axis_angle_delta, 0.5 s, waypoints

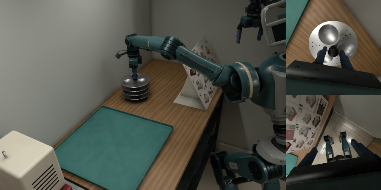R 352 -16 326, 0 0 -100, 0 -100 0, 110. L 487 580 145, 0 0 -100, 98 -22 0, 42. Base. Camera -716 774 809, 82 -16 -55, -22 -97 -5

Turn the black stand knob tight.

right position: 0.0 0.0 0.0
left position: 0.0 0.0 0.0; rotation: 0.00 0.00 1.00 63.0
base: 0.0 0.0 0.0
